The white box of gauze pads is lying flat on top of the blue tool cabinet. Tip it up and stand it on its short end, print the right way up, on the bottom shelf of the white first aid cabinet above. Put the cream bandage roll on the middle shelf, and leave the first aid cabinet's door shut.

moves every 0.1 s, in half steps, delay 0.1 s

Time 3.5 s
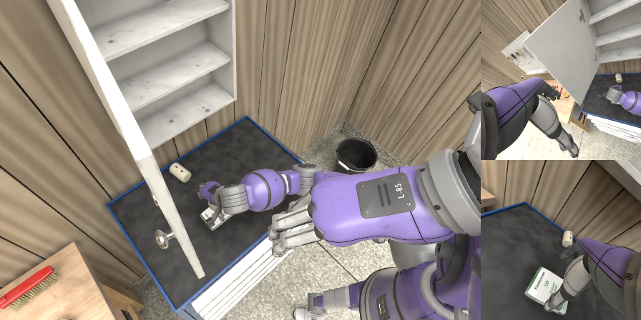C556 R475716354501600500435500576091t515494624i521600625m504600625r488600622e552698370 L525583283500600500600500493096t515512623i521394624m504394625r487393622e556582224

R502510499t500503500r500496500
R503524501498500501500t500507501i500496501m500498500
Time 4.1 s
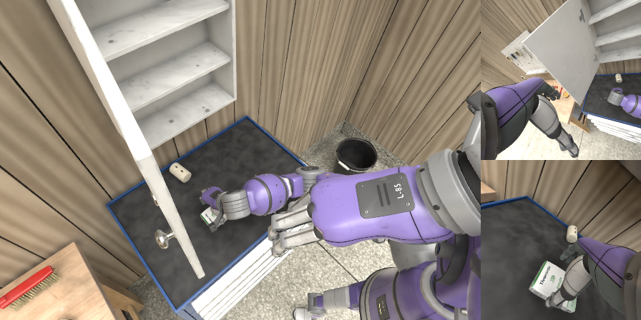C556 R476727354500600500435500576082t515499625i521596626m504598625r488597622e555701369 L525583284500600500600500493096t515512623i521394624m504394625r487393622e556582224

R500528500t500507500i500498501m500498500
R500516500t500502499i500495500m500495500r500496500
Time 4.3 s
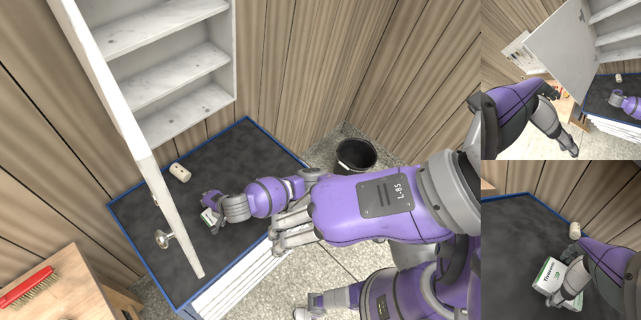C556 R476731354499600500435500576081t515500625i521596625m504597625r488594622e557703369 L525583284500600500600500493096t515512623i521394624m504394625r487393622e556582224

Rt500502500i500496500m500495500r500495500
Rt500503499m500495500r500495500
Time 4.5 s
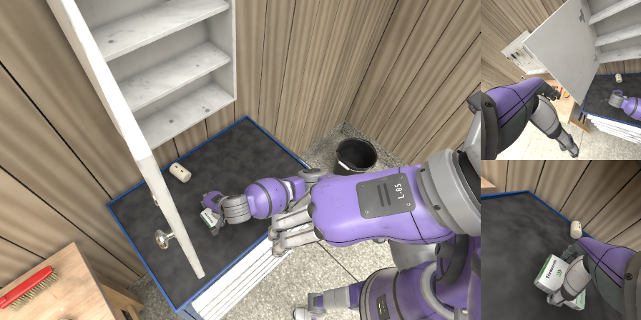C556 R476732354499600500435500576074t515503624i521591626m504593625r488591622e558704369 L525583283500600500600500493096t515512623i521394624m504394625r487393622e556582224

Rt500504500i500496500m500495500r500495500
Rt500504500m500495500r500495500
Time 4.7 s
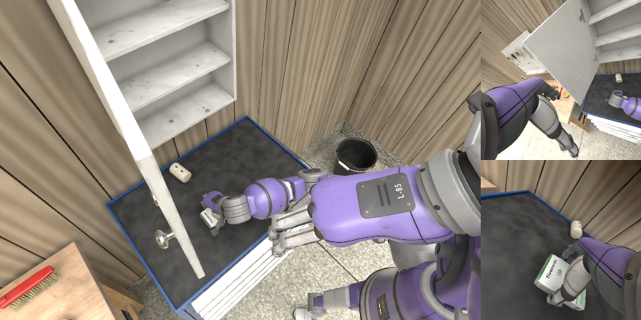C556 R476732354499600500435500576070t516505624i521591626m504590625r488589622e558704369 L525583284500600500600500493096t515512623i521394624m504394625r487393622e556582224

Rt499499500m500495500r500501500
Rt499504500i500501500m499500500r500499500
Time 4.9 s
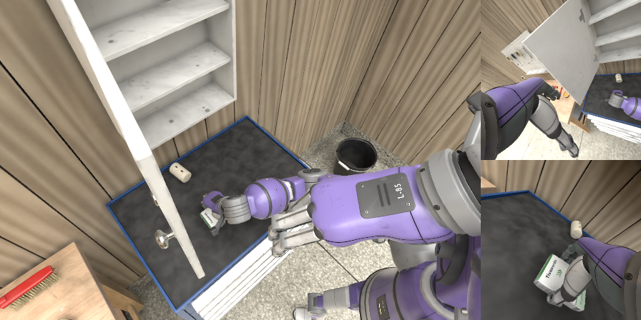C556 R476732354499600500435500576069t516504624i521589626m504588625r487587622e558704369 L525583284500600500600500493096t515512623i521394624m504394625r487393622e556582224

Rt500510500i500499500
Rt501516500i500495500m500499500
